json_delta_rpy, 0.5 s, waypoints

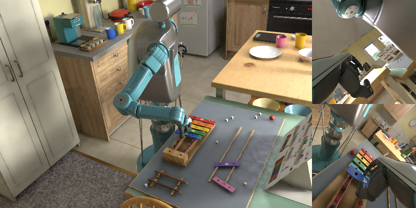R 217 -444 80, 0 0 -100, 37 93 0, 11, tips 17 28 107, 19 64 108, 6 45 63. L 159 321 182, 59 -49 -64, -49 41 -76, 19, tips 16 -23 106, 17 -71 108, 7 -44 74. Base. Camera 368 -1693 1098, -19 82 -54, 98 17 -9

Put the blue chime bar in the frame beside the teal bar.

{"right": {"position": {"x": -0.2, "y": -0.1, "z": -9.1}, "rotation": {"roll": 0.1, "pitch": 0.0, "yaw": 0.2}, "grip": 0.00, "thumb": {"thumb_x": 0.7, "thumb_y": 6.5, "thumb_z": -3.5}, "index": {"index_x": 0.9, "index_y": -7.9, "index_z": -3.5}, "middle": {"middle_x": 0.0, "middle_y": 0.1, "middle_z": 0.0}}, "left": {"position": {"x": 0.0, "y": 0.1, "z": 0.0}, "thumb": {"thumb_x": -0.1, "thumb_y": -0.1, "thumb_z": -0.1}, "index": {"index_x": 0.0, "index_y": 0.0, "index_z": -0.1}, "middle": {"middle_x": 0.0, "middle_y": 0.1, "middle_z": -0.5}}, "base": {"forward": 0.0, "left": -0.1, "turn_left": 0.0}}
